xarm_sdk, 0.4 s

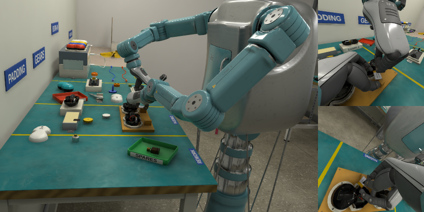R 363 -230 75, 17 -3 -98, -88 44 -17, 0, tips 16 41 124, 17 52 125, 7 45 63. L 368 -217 43, -28 -65 -71, -93 37 2, 23, tips 15 -20 124, 15 -74 126, 7 -43 74. Base. Camera 528 940 431, -20 -93 -31, -98 18 9
right.set_servo_cartesian([363.5, -229.5, 75.0, -170.2, 2.9, -116.3])
right.set_gripper_position(0)
right.move_thumb(16.3, 40.6, 123.6)
right.move_index(17.3, 51.5, 125.2)
right.move_middle(6.5, 44.5, 63.0)
left.set_servo_cartesian([367.6, -216.6, 42.9, 178.2, -44.9, -110.7])
left.set_gripper_position(205)
left.move_thumb(14.8, -20.3, 124.4)
left.move_index(14.8, -73.6, 125.7)
left.move_middle(6.6, -43.3, 73.8)
base.move(0.0, 0.0, 0.0)

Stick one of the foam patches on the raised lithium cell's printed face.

right.move_thumb(18.9, 50.4, 119.9)
right.move_index(18.4, 43.3, 122.1)
right.move_middle(6.5, 44.6, 63.0)
left.set_servo_cartesian([367.4, -217.1, 49.0, 178.2, -45.0, -110.7])
left.set_gripper_position(202)
left.move_thumb(15.0, -20.9, 124.5)
left.move_index(15.8, -73.5, 125.7)
left.move_middle(6.5, -43.3, 73.9)
base.move(-0.3, 0.0, 0.0)
